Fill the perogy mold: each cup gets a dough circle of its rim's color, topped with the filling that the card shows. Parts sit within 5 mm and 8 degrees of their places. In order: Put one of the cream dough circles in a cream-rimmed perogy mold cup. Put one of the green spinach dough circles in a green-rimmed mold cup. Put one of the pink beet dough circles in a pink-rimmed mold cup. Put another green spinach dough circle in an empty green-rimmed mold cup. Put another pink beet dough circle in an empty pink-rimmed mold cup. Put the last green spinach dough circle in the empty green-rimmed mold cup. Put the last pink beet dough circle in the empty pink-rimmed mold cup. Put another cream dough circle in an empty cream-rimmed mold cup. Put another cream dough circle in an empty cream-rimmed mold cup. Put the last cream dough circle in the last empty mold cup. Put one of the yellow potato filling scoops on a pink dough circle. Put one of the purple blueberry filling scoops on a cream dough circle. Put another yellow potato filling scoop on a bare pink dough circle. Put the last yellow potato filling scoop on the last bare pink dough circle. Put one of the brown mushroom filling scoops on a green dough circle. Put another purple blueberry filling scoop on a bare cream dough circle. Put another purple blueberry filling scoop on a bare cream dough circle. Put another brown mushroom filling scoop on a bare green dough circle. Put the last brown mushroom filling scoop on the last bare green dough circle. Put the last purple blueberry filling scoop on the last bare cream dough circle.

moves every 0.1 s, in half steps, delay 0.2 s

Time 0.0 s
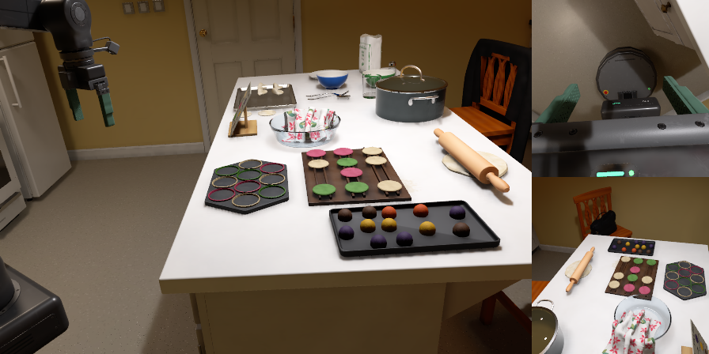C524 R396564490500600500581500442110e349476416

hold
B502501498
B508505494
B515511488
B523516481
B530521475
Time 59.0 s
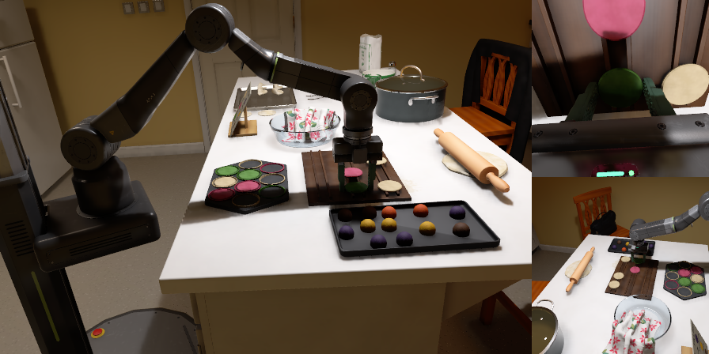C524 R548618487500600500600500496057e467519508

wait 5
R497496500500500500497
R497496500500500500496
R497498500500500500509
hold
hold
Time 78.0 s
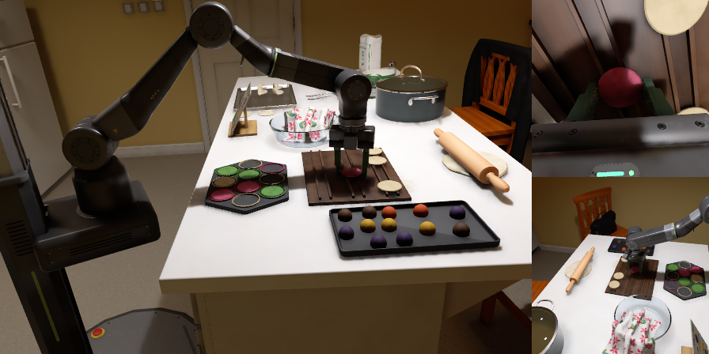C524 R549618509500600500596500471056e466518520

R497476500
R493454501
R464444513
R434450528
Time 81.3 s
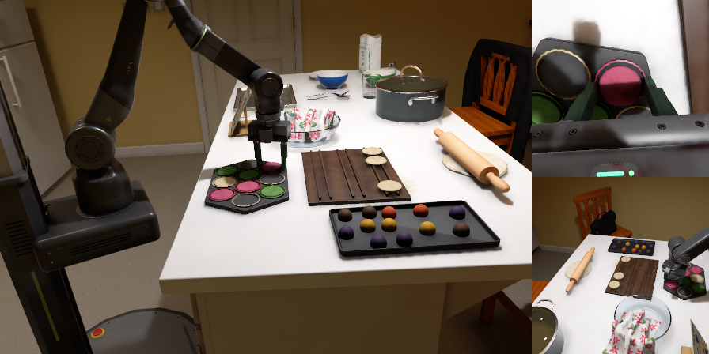C524 R497617529500600500596500471068e434491528

hold
hold
hold
R498478501
R503456500
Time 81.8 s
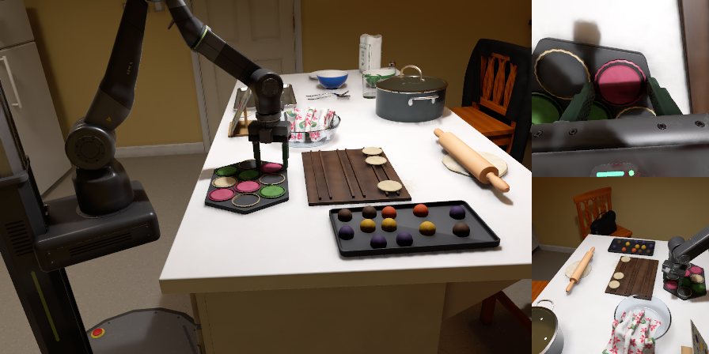C524 R497618529500600500596500471068e434491528

R527444498502494499500
R556446497500490500500
R578458496500490500500
R591472496500490500500
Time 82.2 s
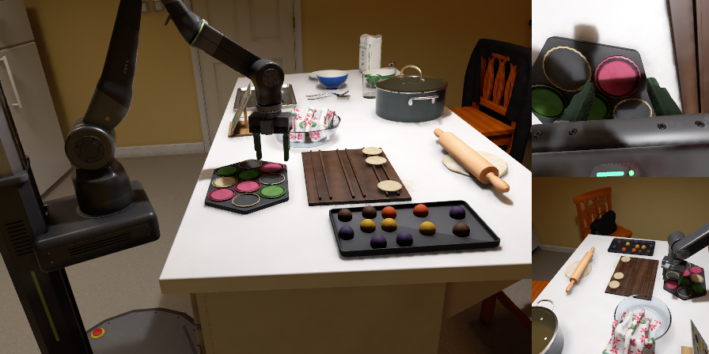C524 R501608529500600500596500474068e432489527

R595484495500488500500
R595490495500488500500
R594494496500488500500
R594496496502488499500
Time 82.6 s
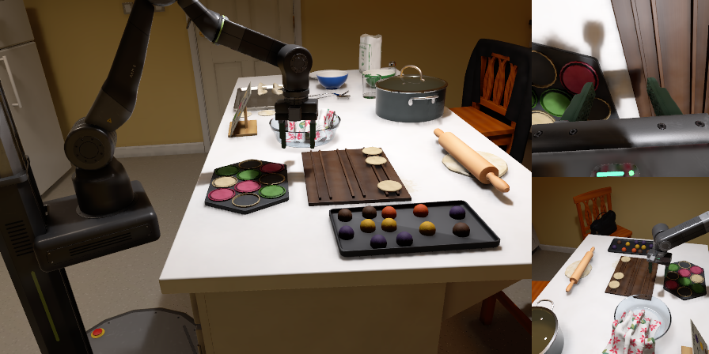C524 R521603528500600500598500482068e444497527

R595500495500490497500
R595504495499490498500
R594508496500488500500
R594512496502490499500
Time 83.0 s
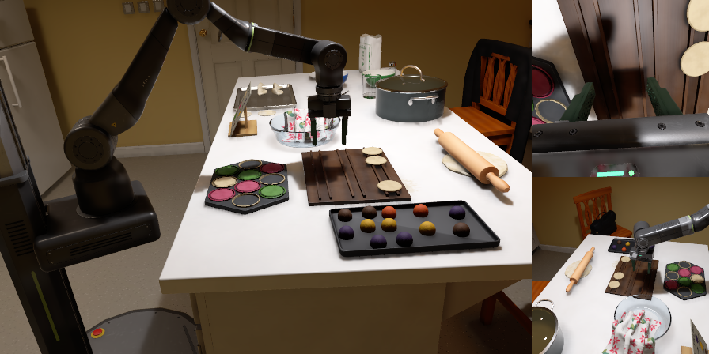C524 R542603527500600500600500490068e459510528

R588516495500494497500
R578522496
R554524499
R531524500
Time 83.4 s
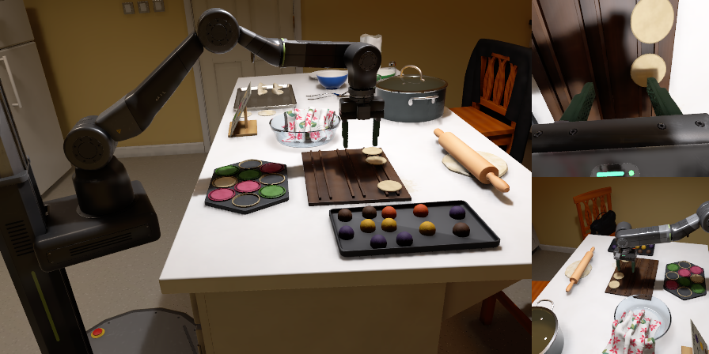C524 R563606526500600500600500497068e474530528

R513512500
hold
hold
hold
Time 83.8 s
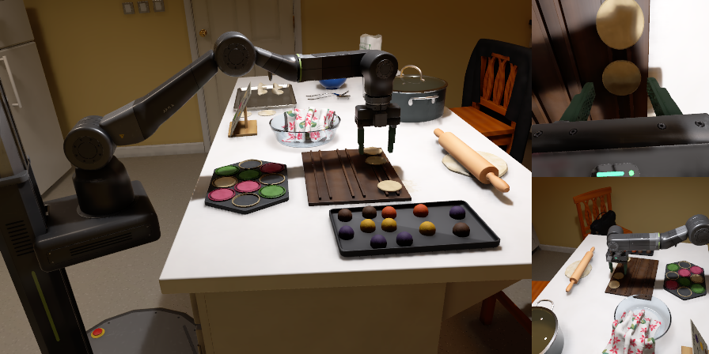C524 R569610526500600500600500497068e477537528

hold
hold
R497498503
hold
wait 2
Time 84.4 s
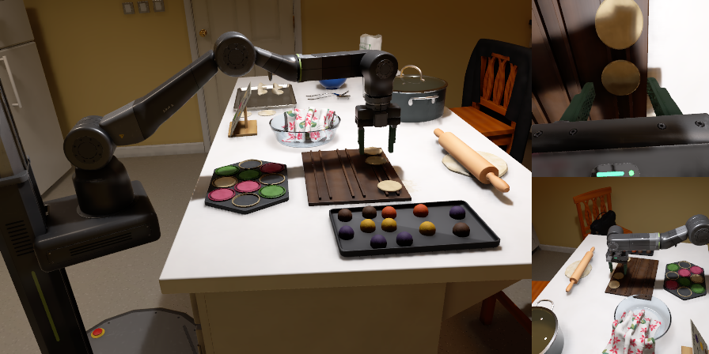C524 R569610526500600500600500497068e477537528

R497514500
R497530500
R497534500
R498524501500500500497
R498512501500500500496
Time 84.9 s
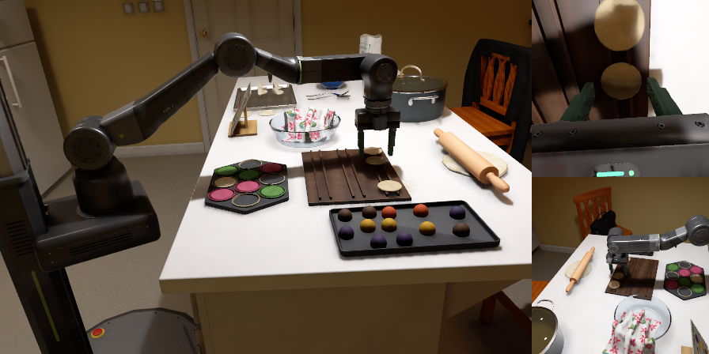C524 R569616526500600500600500497068e478539529

R497504500
R497500500
R497498500500500500497
hold
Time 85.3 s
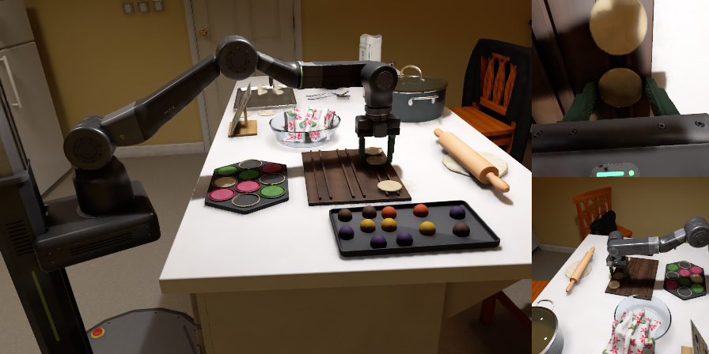C524 R569618526500600500600500497064e478540528

R498498501500500500497
hold
R497498500500500500497
R496498501
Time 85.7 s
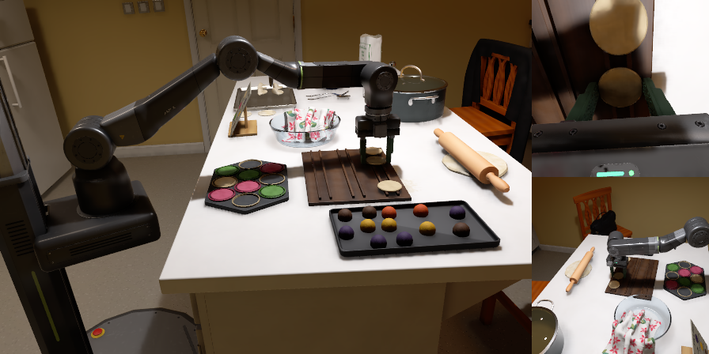C524 R569618526500600500600500497058e479540529

hold
hold
hold
R497478500
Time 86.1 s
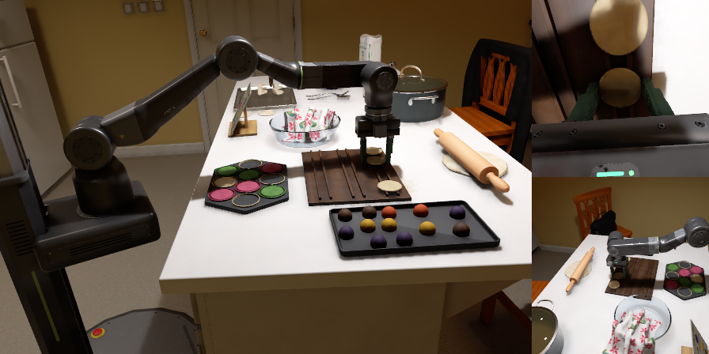C524 R569618526500600500600500497056e478540529

R493454498
R470440486
R440440473
R419452464
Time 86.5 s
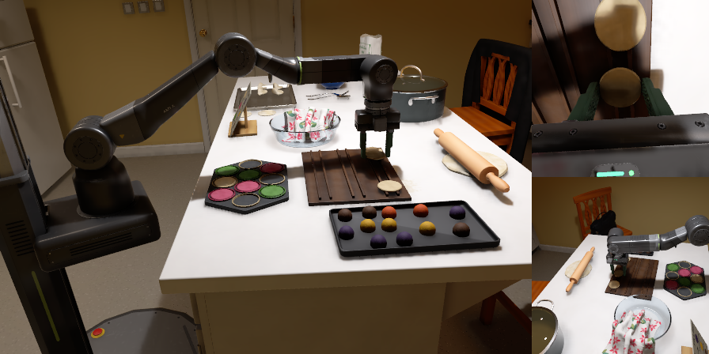C524 R567610525500600500600500497055e476534528

R408468460
R407480459
R405484457
R404488459
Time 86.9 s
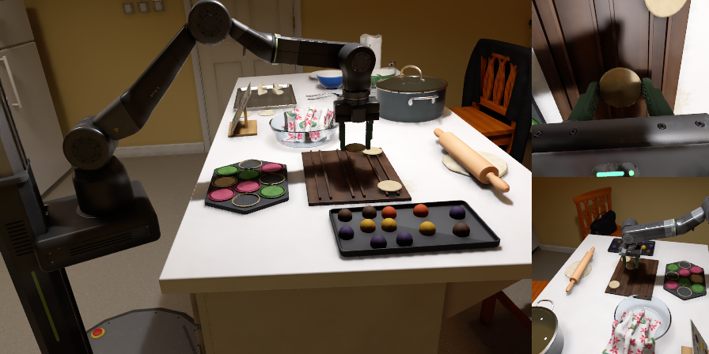C524 R548603516500600500600500497055e461512522

R403490457
R404494456
R405496457
R405498457
